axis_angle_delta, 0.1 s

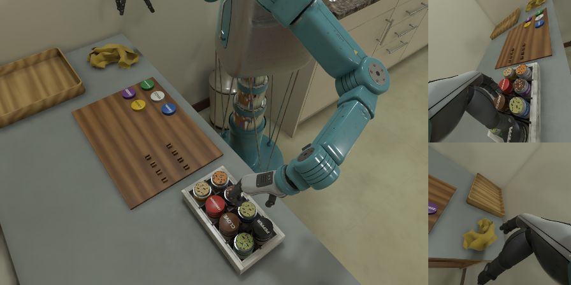R 429 -228 210, 0 0 -100, 100 0 0, 96, tips 15 -12 123, 21 106 124, 4 106 125. L 124 588 136, 0 2 -100, -96 27 0, 58, tips 15 -10 124, 21 -83 125, 4 -83 125. Base. Camera 266 938 841, -7 -61 -79, -99 12 0

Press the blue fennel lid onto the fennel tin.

right position: 0.0 0.0 0.0
left position: 2.6 -4.2 0.7; rotation: -0.85 -0.50 -0.16 0.3; gripper: 5.8; thumb: 0.0 0.0 0.0; index: 0.0 -0.1 0.1; middle: 0.0 0.0 0.0
base: 0.0 0.0 0.0
